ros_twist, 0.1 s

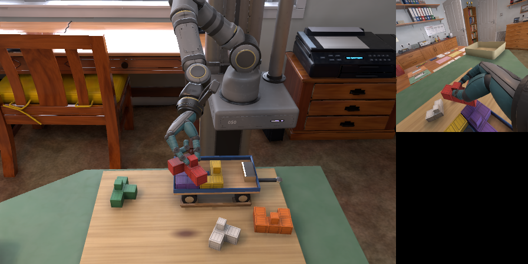R 558 -212 1021, 76 34 -55, 40 -92 -1, 3, tips 13 25 104, 13 50 105, 5 32 59. Camera 1154 -256 1519, -81 8 -58, 9 100 2

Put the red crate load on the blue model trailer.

twist: {linear: {x: -0.131, y: 0.162, z: 0.022}, angular: {x: -0.01, y: 0.02, z: -0.85}}
gripper: {position: 0.000}
thumb: {thumb_x: 0.000, thumb_y: 0.000, thumb_z: 0.000}
index: {index_x: 0.000, index_y: 0.000, index_z: 0.000}
middle: {middle_x: 0.000, middle_y: 0.000, middle_z: 0.000}
